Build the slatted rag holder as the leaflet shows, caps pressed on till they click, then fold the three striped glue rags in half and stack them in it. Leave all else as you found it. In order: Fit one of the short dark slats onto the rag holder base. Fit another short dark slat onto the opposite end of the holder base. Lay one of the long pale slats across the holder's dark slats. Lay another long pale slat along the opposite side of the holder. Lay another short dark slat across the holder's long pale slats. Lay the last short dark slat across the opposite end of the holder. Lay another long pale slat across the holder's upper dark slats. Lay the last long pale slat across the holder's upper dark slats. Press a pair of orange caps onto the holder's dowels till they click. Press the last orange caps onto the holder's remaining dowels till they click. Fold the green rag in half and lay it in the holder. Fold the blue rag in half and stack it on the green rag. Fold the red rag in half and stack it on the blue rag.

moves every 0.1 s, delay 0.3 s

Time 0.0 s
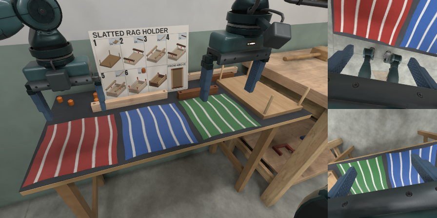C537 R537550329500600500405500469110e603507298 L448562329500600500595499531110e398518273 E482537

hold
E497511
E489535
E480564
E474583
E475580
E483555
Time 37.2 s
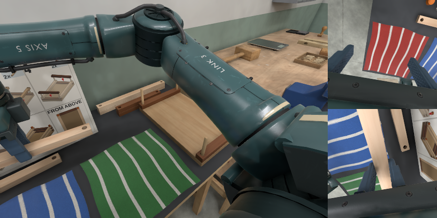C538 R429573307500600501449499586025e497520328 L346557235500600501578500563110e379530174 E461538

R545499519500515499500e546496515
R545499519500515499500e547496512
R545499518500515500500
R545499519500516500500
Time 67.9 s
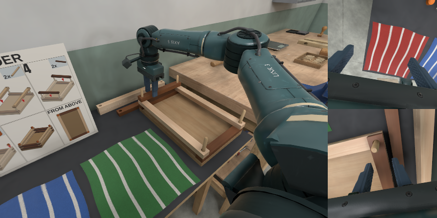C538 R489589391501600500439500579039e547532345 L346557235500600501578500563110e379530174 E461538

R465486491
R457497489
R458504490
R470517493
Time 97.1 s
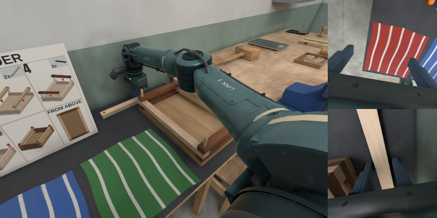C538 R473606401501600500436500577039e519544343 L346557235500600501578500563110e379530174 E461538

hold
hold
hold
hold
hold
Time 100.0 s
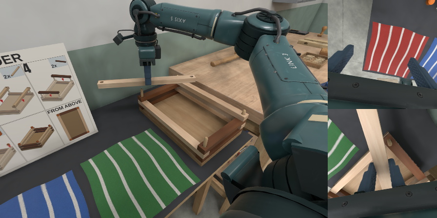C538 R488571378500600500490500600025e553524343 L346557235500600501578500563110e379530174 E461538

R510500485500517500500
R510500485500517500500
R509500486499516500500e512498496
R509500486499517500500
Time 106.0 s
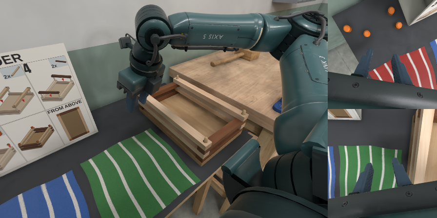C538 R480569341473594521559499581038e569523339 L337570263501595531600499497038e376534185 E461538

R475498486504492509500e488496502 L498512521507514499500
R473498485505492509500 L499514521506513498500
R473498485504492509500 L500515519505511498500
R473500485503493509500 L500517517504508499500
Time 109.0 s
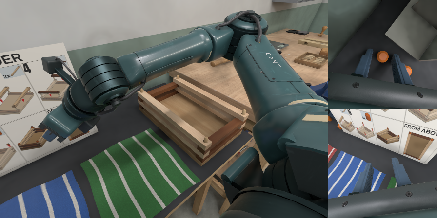C538 R438568318428567519525500597038e542524344 L340604296522586545590500456038e377550214 E461538

hold
L500499500500500501474
hold
hold
hold
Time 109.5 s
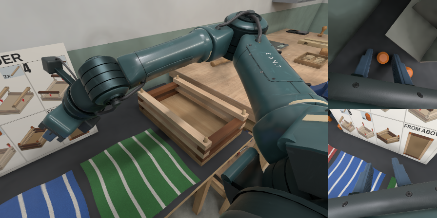C538 R438568318428567519525500597038e542524344 L340605296522586545590500456038e377550214 E461538

hold
hold
hold
hold
hold
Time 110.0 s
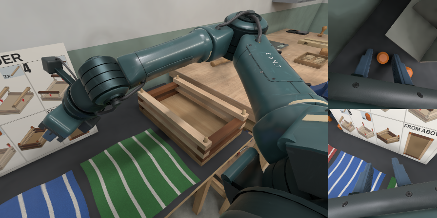C538 R438568318428567519525500597038e542524344 L340604296521587545590501456035e377550214 E461538

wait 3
L500497499
L499493498
L498487496
L497481494
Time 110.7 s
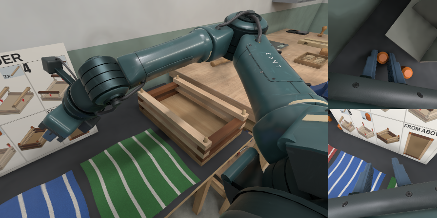C538 R438568318428567519525500597038e542524344 L340604296521587545590501456021e377550214 E461538

L496476491
L497473487500499500500
L497471480500498500500
L497470473500497500500
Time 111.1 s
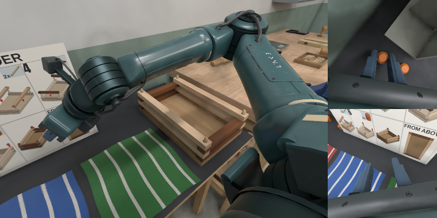C538 R438568318428567519525500597038e542524344 L339599294521587545590501456021e376548212 E461538

L499470467500496499500
L503472463500495499500e500487459
L510475463500495500500
L518479463500494500500
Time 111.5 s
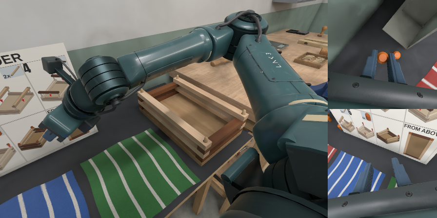C538 R438568318428567519525500597038e542524344 L338586286519587546591501459021e375543202 E461538

L526484465500493499500
L531488467500493499500
L531491471500494499500
L527493476500495499500
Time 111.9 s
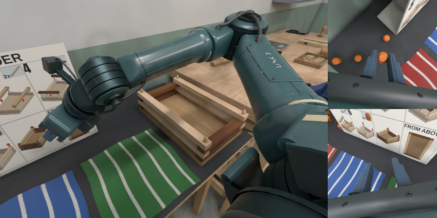C538 R438568318428567519525500597038e542524344 L342575269515587548594501467021e376539182 E461538

L522495481500496499500
L517496485500496499500
L511497490
L506498494
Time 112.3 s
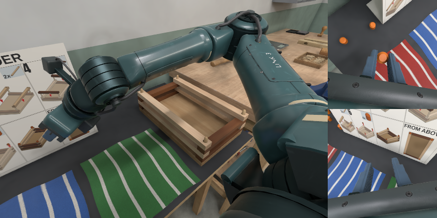C538 R438568318428567519525500597038e542524344 L355571256511586549597501477021e382540163 E461538

L503500498
hold
L500500500500499500500
hold
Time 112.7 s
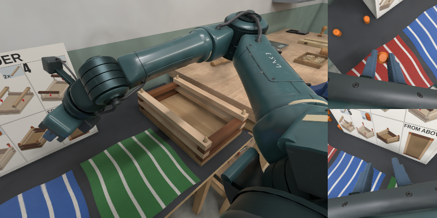C538 R438568318428567519525500597038e542524344 L360569251510586550598500481021e385540157 E461538

hold
hold
B499503500
B499507500
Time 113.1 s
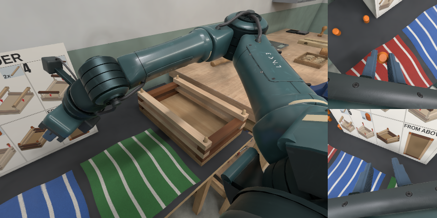C538 R438568318428567519525500597038e542524344 L361569251509586550598500481021e386540157 E461538

B498512500
B498517500
B497522500
B497525500
B496528500
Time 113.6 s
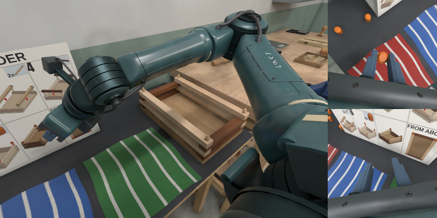C538 R438568318428567519525500597038e542524344 L361569251509586550598500481021e386540157 E461538

B496531500
B496534499
B495535499
B495536500
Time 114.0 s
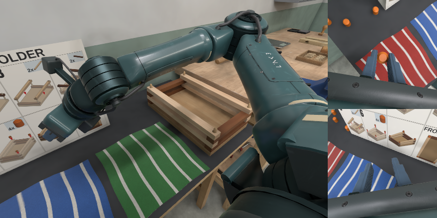C538 R438568318428567519525500597038e542524344 L361569251509586550598500481021e386540157 E461538

B495536500
B495535500
B496534500
B496532500
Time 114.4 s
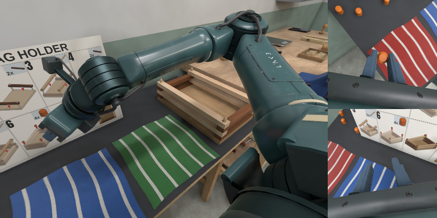C538 R438568318428567519525500597038e540524343 L361569251509586550598500481021e384540155 E461538

B496529499
B496526499
B497523500
B498518500
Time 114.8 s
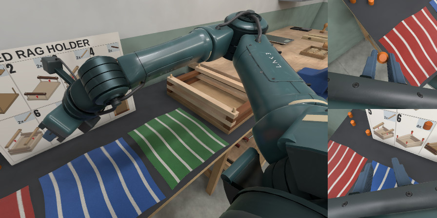C538 R438568318428567519525500597038e542524344 L361569251509586550598500481021e386540157 E461538

B498514500
B499509500
B499504500
hold
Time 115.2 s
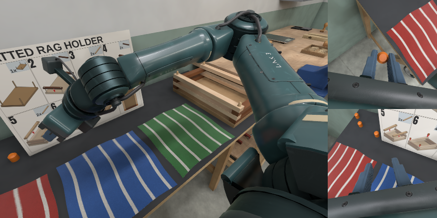C538 R438568318428567519525500597038e542524344 L361569251509586550598500481021e386540157 E461538

hold
hold
hold
R497501500
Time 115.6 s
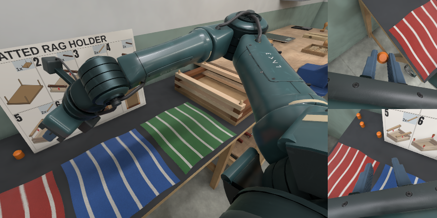C538 R438568318428567519525500597038e542524344 L361569251509586550598500481021e386540157 E461538

R494502499
R488504498
R481505498
R474507497
R469509496
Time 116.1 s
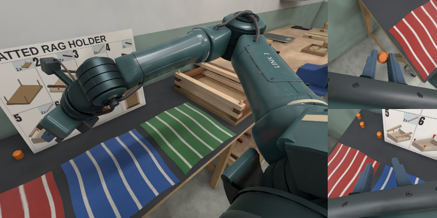C538 R437569318428567519525500597038e540524344 L361569251509586550598500481021e386540157 E461538

R463511495e463503494
R458512494
R456513494
R456513494
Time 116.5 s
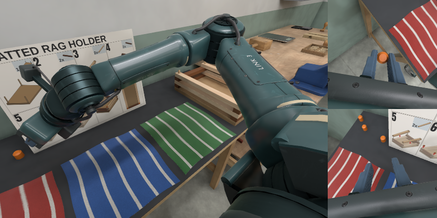C538 R426572317428567519525500597038e529526344 L361569251509586550598500481021e386540157 E461538

R456512494e461509484
R455512494e462507481
R456512495
R457513495
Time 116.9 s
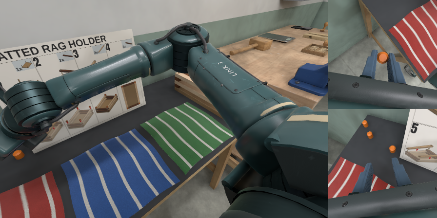C538 R406578314429568519525499597038e510529339 L361569251509586550598500481021e386540157 E461538

R462514497
R467516499
R472518502
R477519503
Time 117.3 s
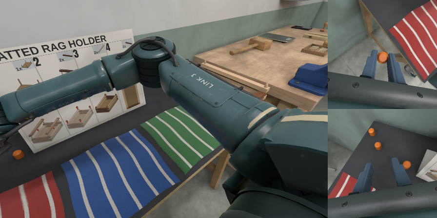C538 R387583312429568519525499597038e494534329 L361569251509586550598500481021e386540157 E461538

R482518504
R486515504
R490510503
R494506502
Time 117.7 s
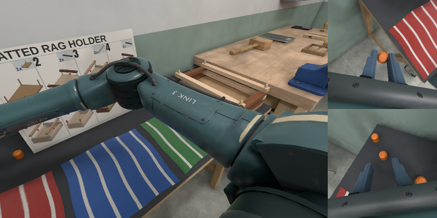C538 R374591312429568519525499597038e484541321 L361569251509586550598500481021e386540157 E461538

R498503501
hold
hold
R500500501
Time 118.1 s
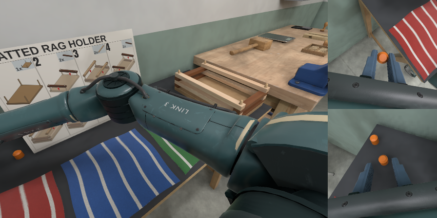C538 R369596314429568519525499597038e480545317 L361569251509586550598500481021e386540157 E461538

hold
R498502501
R496505501
R493508501
R491510502
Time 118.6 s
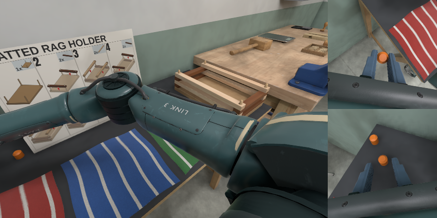C538 R369597314429567519525499597038e480545317 L361569251509586550598500481021e386540157 E461538

R490512502
R490512502500500501500
R493508502
R495505501
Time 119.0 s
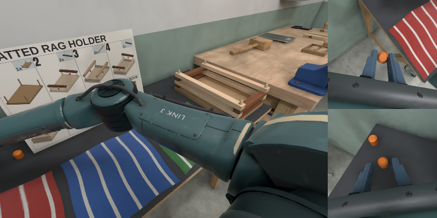C538 R366600315429568519525499597038e478548313 L361569251509586550598500481021e386540157 E461538

hold
R499501500
hold
hold
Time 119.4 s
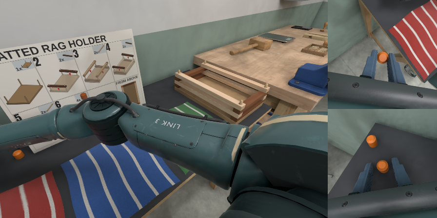C538 R363604315428567519525499597038e475552308 L361569251509586550598500481021e385540157 E461538

hold
hold
R501500500
hold
R500500501
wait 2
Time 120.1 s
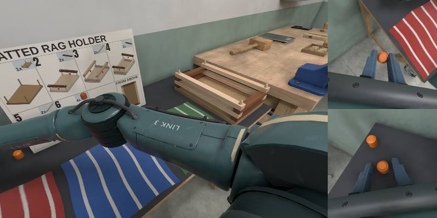C538 R363604315428567519525499597038e475552308 L361569251509586550598500481021e386540157 E461538

R500500500500500500474
hold
hold
hold
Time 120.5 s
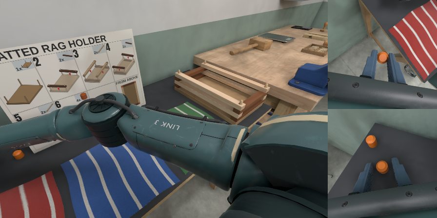C538 R363604316428567519525499597038e475552308 L361569251509586550598500481021e386540157 E461538

hold
hold
hold
hold
